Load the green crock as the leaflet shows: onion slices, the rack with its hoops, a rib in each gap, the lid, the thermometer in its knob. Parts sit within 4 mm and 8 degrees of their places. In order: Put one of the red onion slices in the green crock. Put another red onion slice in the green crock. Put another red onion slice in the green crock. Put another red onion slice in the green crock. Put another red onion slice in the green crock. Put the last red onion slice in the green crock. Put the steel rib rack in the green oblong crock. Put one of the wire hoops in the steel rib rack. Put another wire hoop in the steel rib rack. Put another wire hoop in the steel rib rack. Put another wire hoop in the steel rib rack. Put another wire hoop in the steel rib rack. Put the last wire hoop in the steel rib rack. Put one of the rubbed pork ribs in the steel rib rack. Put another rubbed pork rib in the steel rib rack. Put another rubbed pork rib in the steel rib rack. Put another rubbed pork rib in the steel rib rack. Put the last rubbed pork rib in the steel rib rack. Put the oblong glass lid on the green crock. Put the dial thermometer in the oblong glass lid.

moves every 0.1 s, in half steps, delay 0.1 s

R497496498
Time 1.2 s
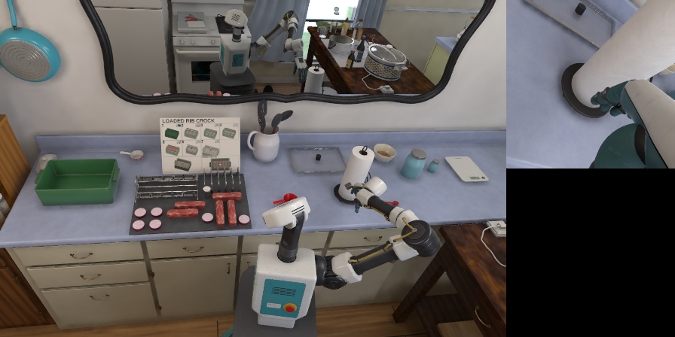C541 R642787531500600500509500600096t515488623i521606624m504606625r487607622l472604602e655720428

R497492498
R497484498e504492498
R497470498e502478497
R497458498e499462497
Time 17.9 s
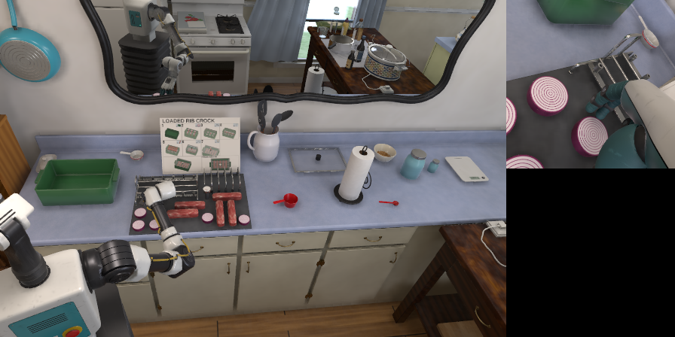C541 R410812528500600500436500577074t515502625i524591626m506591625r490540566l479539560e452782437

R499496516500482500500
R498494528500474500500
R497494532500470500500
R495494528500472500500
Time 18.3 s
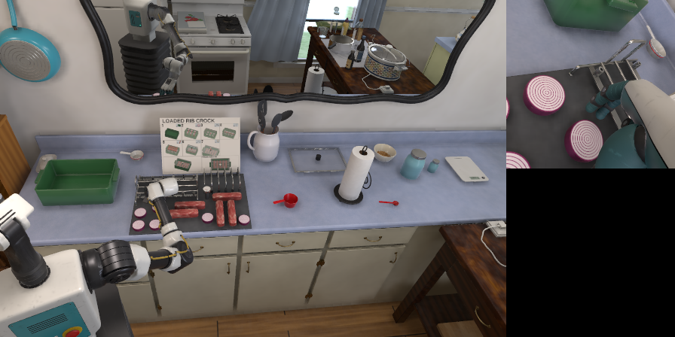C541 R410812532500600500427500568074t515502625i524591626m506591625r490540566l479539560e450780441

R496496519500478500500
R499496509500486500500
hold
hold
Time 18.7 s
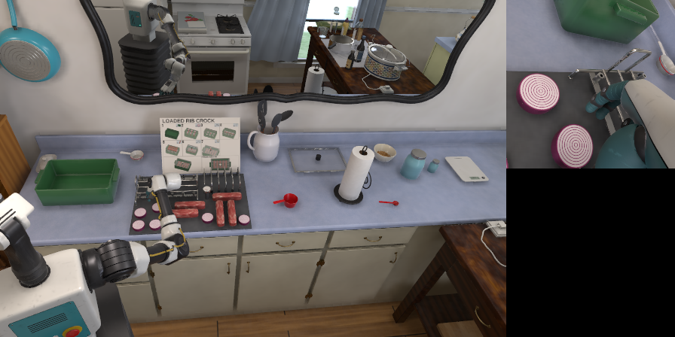C541 R409812536500600499418500557074t515502625i524591626m506591625r490540566l479539560e445777447

hold
hold
R497512498503502499500t500504500i500495500m500494500
R497526498t500510500i500489500m500488500
R498536496t500510500i500489500m500488500
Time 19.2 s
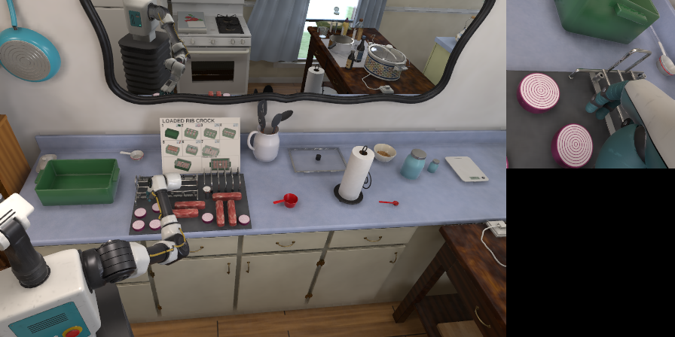C541 R409812536500600500418500558072t515503625i524590626m506590625r490540566l479539560e445777447

R499532497t500510500i500489500m500490500
R499520497t500508500i500495500
Rt500503499m500497499
Rt501518497i499492498m500491497r500500498l500500498
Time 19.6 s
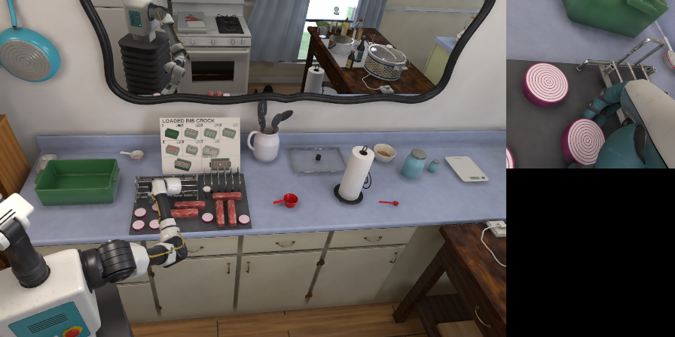C541 R409819536500600501419500558050t515512625i524578626m506578626r490540566l479539560e444779446

Rt502531493i498485497m500485495r500500497l501500497
Rt503535491i498483496m500483495r500500497
Rt503536490i498481496m500481495r500500497l501501497
Rt502534491r500500497
R498496496t502530493i499483497m500483496r500500497l500500498
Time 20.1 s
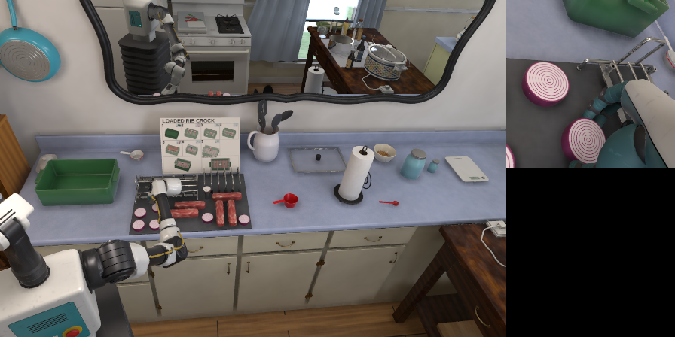C541 R409819536500600501419500558045t515515624i524576625m506576625r490540562l479540556e444779446

R498480496t502526495i499486498m499486497r500500497l500500498
R499460497t501521496i499489498m499489497l500500498
R498428499t501516498i499492499m500491498r500501497l500501498
R499406497t501511498i499494499m500494498l500501498
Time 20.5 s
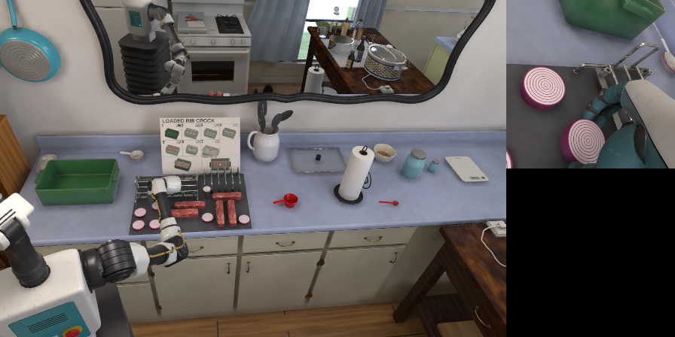C541 R409815536500600501419500558046t515514624i524575625m506576625r490540559l479540553e445778446

R502392497500498500500t501510499i499495499m500495499
R515390496500494500500t501511499m500494499r500501499l500501499
R538404497499484502500t501517498i499493499m500492498
R563422497500476500500t501523496i499490498m500489497r499502499
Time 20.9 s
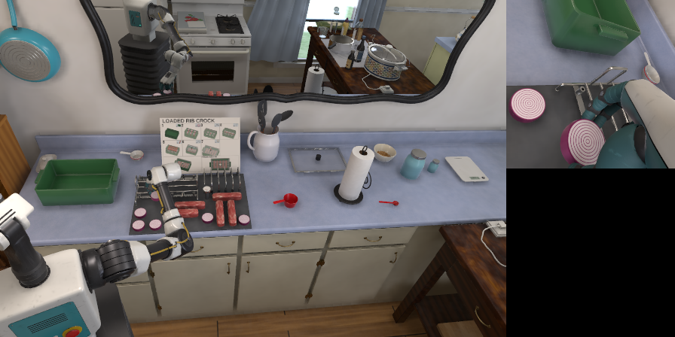C541 R411795536500600501417500556048t515513624i524576625m506576625r490541557l478541552e449773450

R567454498500476500500t501525496i499489498
R556476497500480500500t501524496
R531492497t502523496
Rt502521496i499490498
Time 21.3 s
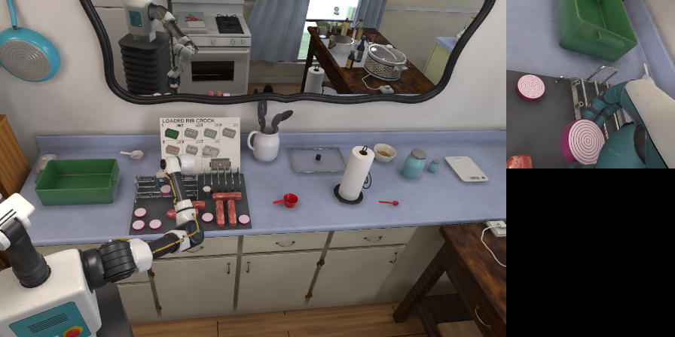C541 R423787536500600501410500543046t515514624i524575625m506576625r490543556l478542551e459762452

hold
Rt501520497i499491499m500490497
hold
Rt501519497 B501499503
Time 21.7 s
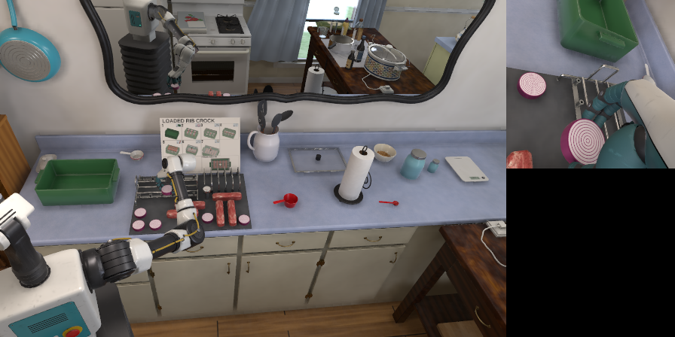C541 R424787536500600501409500542047t515514624i524576625m506576625r490543556l478542551e459761452

R499496497500498500500 B502496511
Rt501518497 B504491523
Rm500491498 B507486536
B510482548
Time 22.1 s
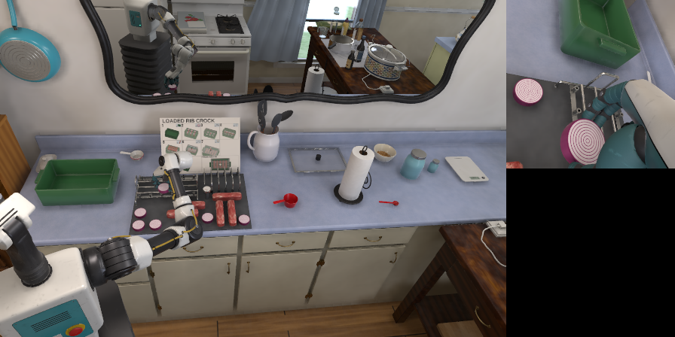C541 R418786539500600501407500537047t515514624i524575625m506575625r490543556l478542551e458761457

B513479558
B515476566
B516473573
Rt501517498i498492499 B516472576
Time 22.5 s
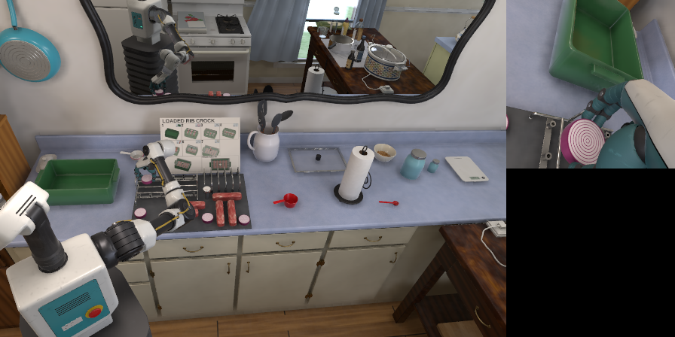C541 R393787554500600501402500521047t515514624i524575626m506576625r490543556l478542551e448761477

B517471580
Rt501518498 B517472579
B517472577
B516474572
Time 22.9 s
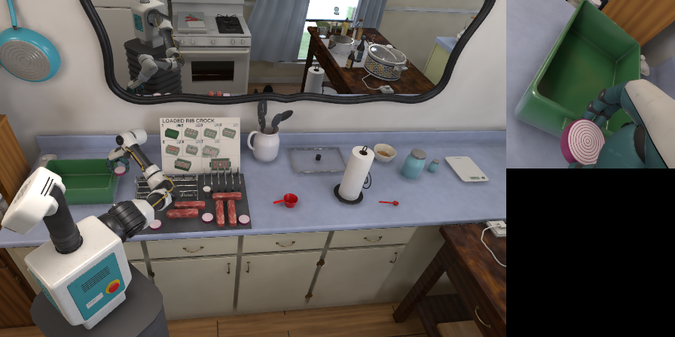C541 R358787564500600501400500498047t515513624i523576626m506576625r490543556l478542551e429761502

B515476567
B512480557
B509483546
B507487536
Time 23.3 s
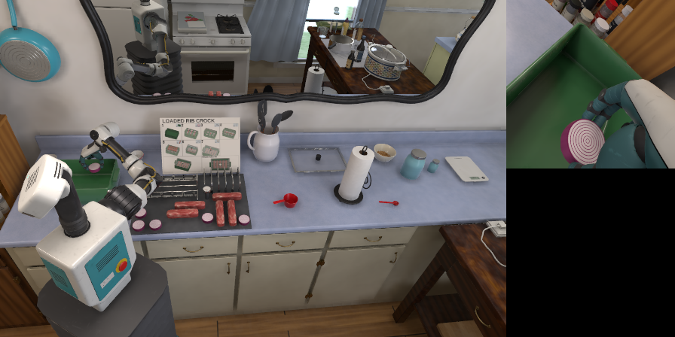C541 R328787567500600500402500479047t515514625i523576626m506576625r490543556l478542551e408762519

B505491524
hold
Rt501517498
hold
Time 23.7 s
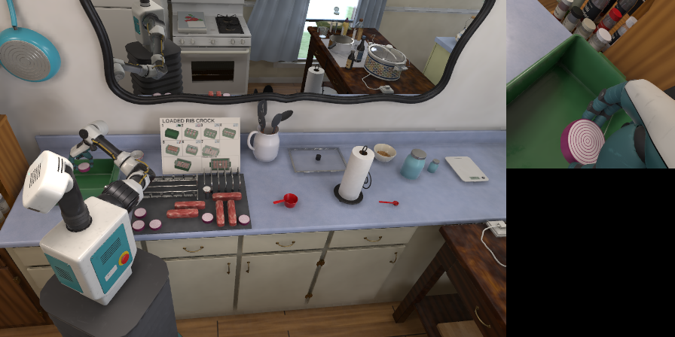C541 R319787567500600500404500474047t515514625i523576626m506576625r490543556l478542551e400761525

hold
hold
hold
R517498514500494500500
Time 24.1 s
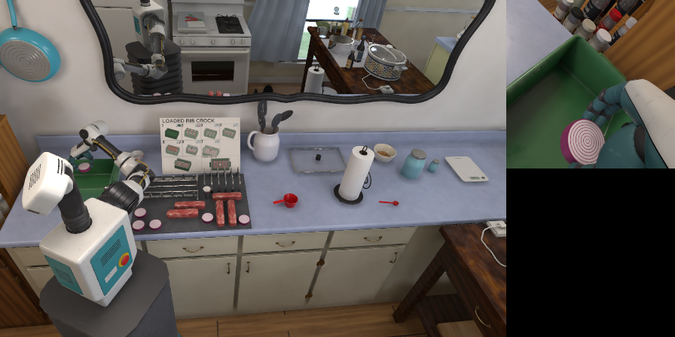C541 R319787566500600501403500474047t515513625i523576626m506576625r490543556l478542551e400761525

R536500529500486500500
R553516546500478500500
R557540551500476500500
R544570538498482499500
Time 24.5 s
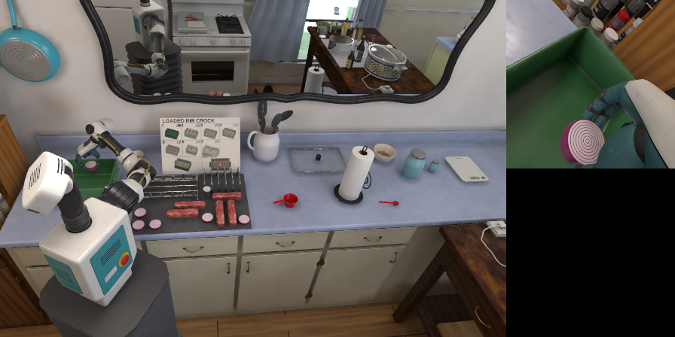C541 R327790573500600500407500464047t515513625i523576626m506576625r490543556l478542551e401758527

R524588519500490500500
R508600503
R503598499
R501580496501500498500
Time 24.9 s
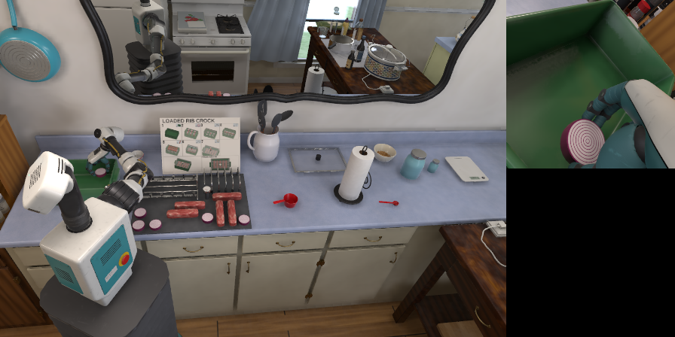C541 R331808578499600500409499458047t515513625i523576626m506576625r490543556l478542551e397760526

R502556497
R502530497
hold
hold
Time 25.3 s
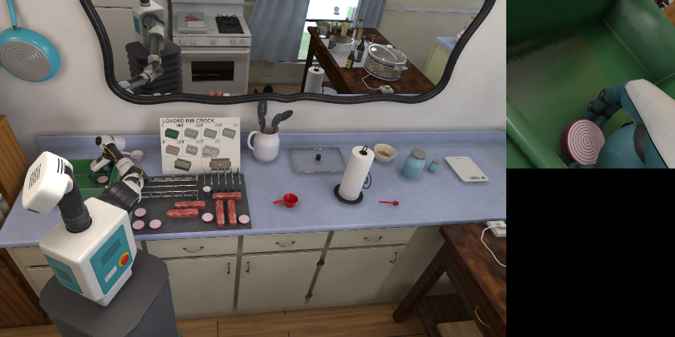C541 R331819578500600500409500458047t515513625i523576626m506576625r490543556l478542551e393763523

hold
R501494496
hold
hold
R502496494
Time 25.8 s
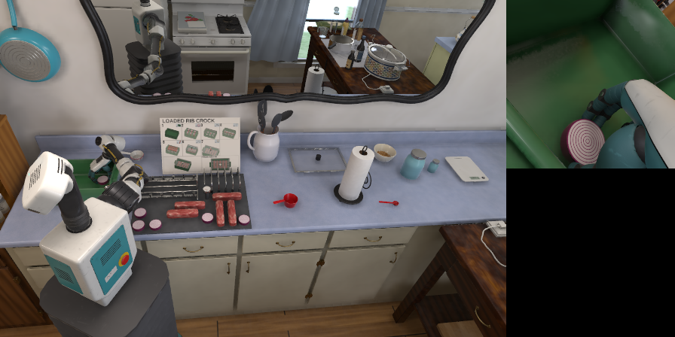C541 R331819578500600500409500458047t515513625i523576626m506576625r490543556l478542551e393763523

hold
R501496496
hold
hold
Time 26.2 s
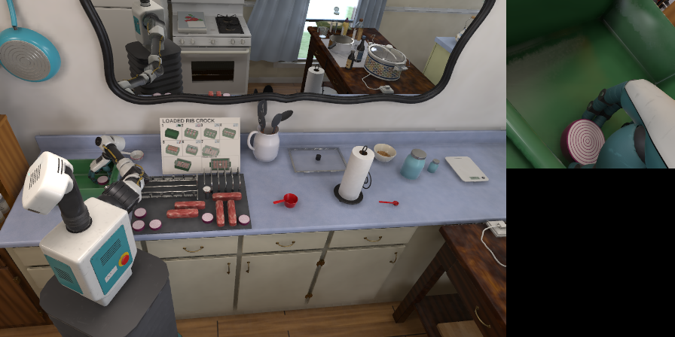C541 R331819577500600500409500458047t515513625i523576626m506576625r490543556l478542551e393763523

R501496496
hold
hold
R502496494
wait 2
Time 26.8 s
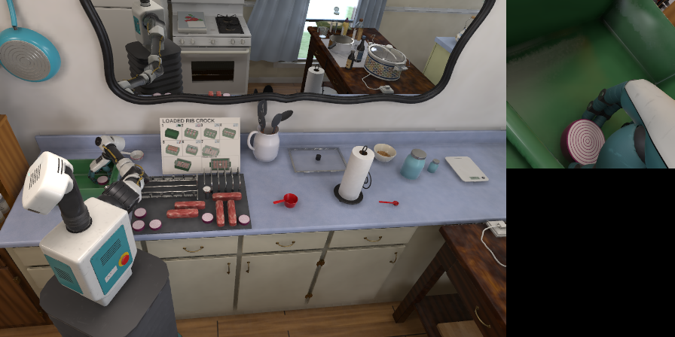C541 R331819577500600500409500458047t515513625i523575626m506576625r490543556l478542551e393764523

hold
Rt500509499i500496499m500496499
Rt500499500i500499500m500499500
Rt500498500i500502500m500502500
Rt500496500i500504500m500504500
Rt500493500i500511500m500511500r500499502l500500501
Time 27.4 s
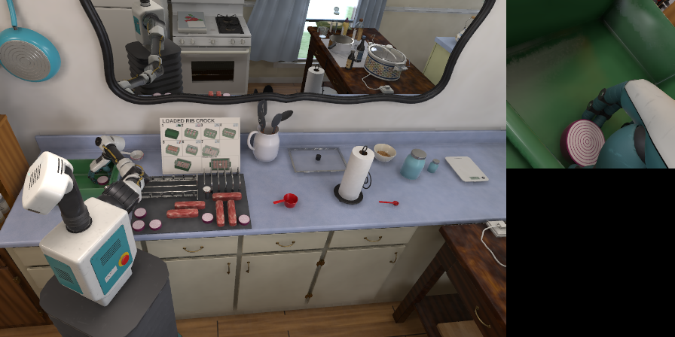C541 R331819577500600500409500458051t515511625i524576626m506576626r490543556l478542551e394764523

Rt500494500i500509500r500499504l500498504
Rt500499500i500505500m500505500l500499503
Rt500502500r500499506l501498505
Rl501499504
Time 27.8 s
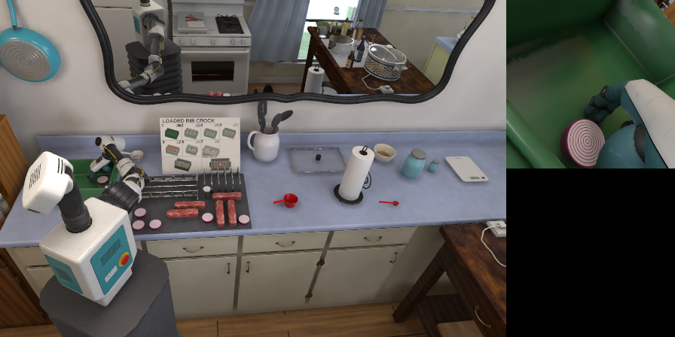C541 R331819577500600500409500458066t515505625i524586626m506587626r490542560l478540554e394764523

Rr500499505l501499504
R501486496t500501500r500500502
R501468496r500500502
R502438497
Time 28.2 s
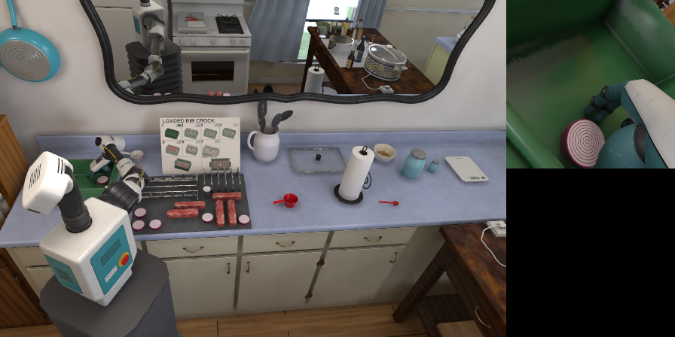C541 R331818577500600500409500458064t515507625i524586626m506586626r490540565l479539559e394764523

R502408497
R501388496
R501376496
R502394487500502500500
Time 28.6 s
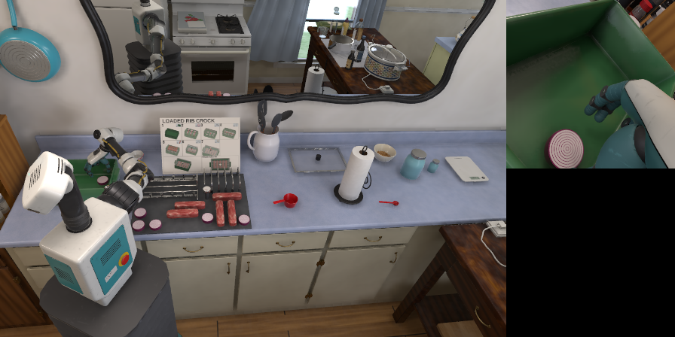C541 R331803577500600500409500458064t515507625i524586626m506586626r490540566l479539559e398760526

R500424471500508500500
R501460464
R500482476499504502500
hold
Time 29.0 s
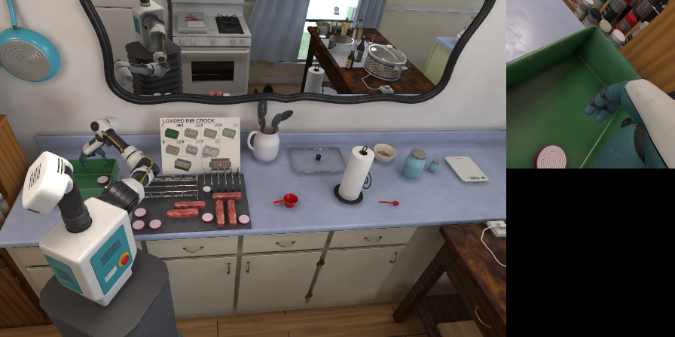C541 R331788573500600501408501461064t515507625i524586626m506586626r490540566l479539559e405756529

hold
hold
hold
hold
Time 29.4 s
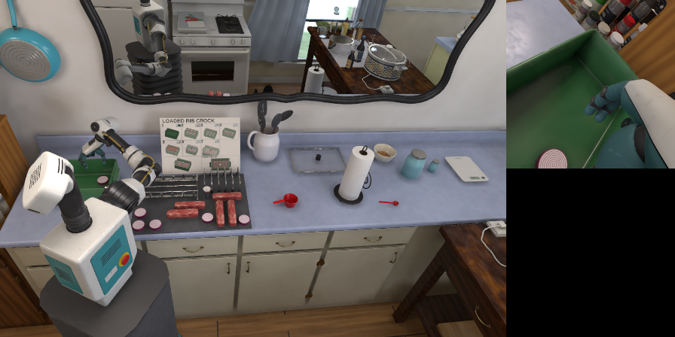C541 R331787572500600500408500461064t515507625i524586626m506586626r490540566l479539559e406755529

B501504494
B502512483
B504522470
B506530458
